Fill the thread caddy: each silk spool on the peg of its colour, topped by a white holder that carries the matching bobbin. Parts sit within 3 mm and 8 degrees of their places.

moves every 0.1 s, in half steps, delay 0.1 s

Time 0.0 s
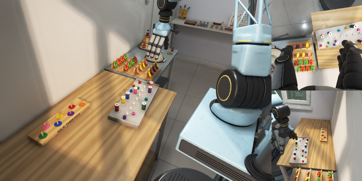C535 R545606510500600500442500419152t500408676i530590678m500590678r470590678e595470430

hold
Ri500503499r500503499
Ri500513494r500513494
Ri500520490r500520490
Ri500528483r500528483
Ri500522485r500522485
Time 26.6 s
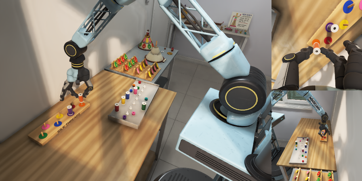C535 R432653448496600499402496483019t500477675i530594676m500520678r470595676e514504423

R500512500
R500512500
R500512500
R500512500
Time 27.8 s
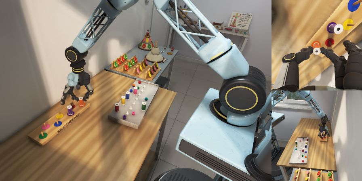C535 R431659447496600499402496483019t500477675i530594676m500520678r470595676e512507424

Rt500509497m500487496
R500500500t500504499m500494498
Rt500499500m500499500
Rm500501500
Rt500499500
Rt500499500m500501500
Rt500498500i500504498m500502500r500504498
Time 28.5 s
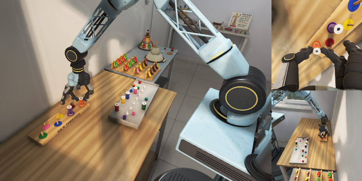C535 R431659447496600499402496483023t500476676i530594676m500522678r470595676e512507424

Rt500495500m500505500
hold
Rt500497500i500512494r500513493
Ri500515492r500516490
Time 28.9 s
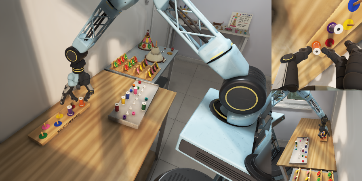C535 R431659447496600499402496483032t500471676i530600673m500526678r470601673e512507424

R500492500i500519488r500516490
R501480502i500514491r500514490
R502464501i500511492
R506454500i500507494r500508494
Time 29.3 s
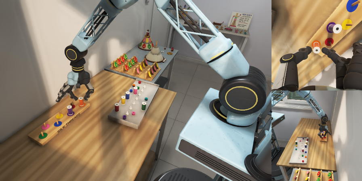C535 R432655448496600499402496483033t500471676i530620661m500527678r470619661e513505424

R518462506i500504496r500505496
R536480511i500503497
R559494517
R577498525r500502498
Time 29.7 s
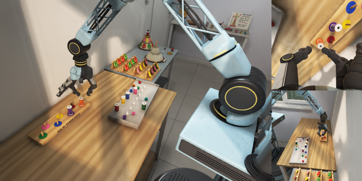C535 R439650450496600500402496483033t500471676i530624657m500527678r470622659e519499424

R590498528
R595500529
R597500528
R597500528
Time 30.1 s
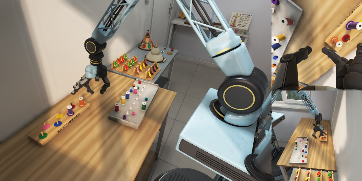C535 R459650456496600500402496483033t500471676i530624657m500527678r470622659e530492428

R597500528
R595500529
R595500529
R595500529
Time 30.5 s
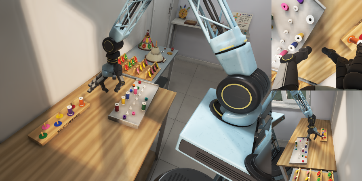C535 R479650462496600499402496483033t500471676i530624657m500527678r470622659e541486431

R588504528
R579510524
R559516517
R538516511
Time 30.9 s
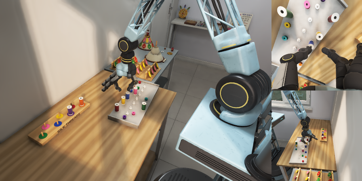C535 R496652467496600499402496483033t500471676i530624657m500527678r470622659e550484435

R520512505
hold
R501500502
hold
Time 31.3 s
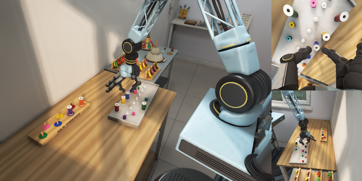C535 R498653468496600499402496483033t500471676i530624657m500527678r470622659e550485436

hold
R500508500
R500518500
R500524500
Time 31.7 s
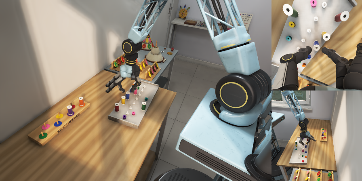C535 R498655468496600499402496483033t500471676i530624657m500527678r470622659e549486437

R499526498
R499520498
R500514500
hold
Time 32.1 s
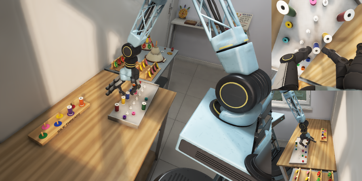C535 R498660468496600499402496483033t500471676i530624657m500527678r470622659e546488439

hold
R500500500
hold
Rm500499500r500502498
Rt500504500m500496500
Rt500505500m500495500
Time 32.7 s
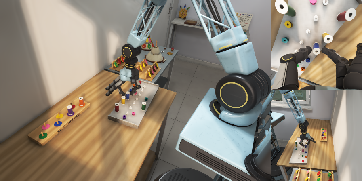C535 R498660468496600499402496483031t500472676i530624657m500526678r470622660e546489439

Rm500495500
Rt500505500m500495500
Rt500502499m500497499
Rt500505498i500497503m500491497r500501499
